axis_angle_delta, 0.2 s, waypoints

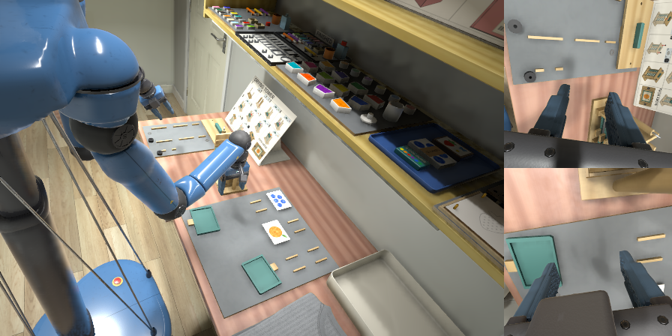R 514 -49 116, 0 1 -100, 100 -8 0, 78. L 421 380 209, 53 0 -85, 82 -23 52, 46. Base. Camera -7 -742 954, 50 58 -64, 83 -53 17

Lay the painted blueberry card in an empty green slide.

right position: 2.8 -4.6 -1.3; rotation: -0.19 -0.14 0.97 1.6
left position: 0.0 0.0 0.0
base: 0.0 0.0 0.0
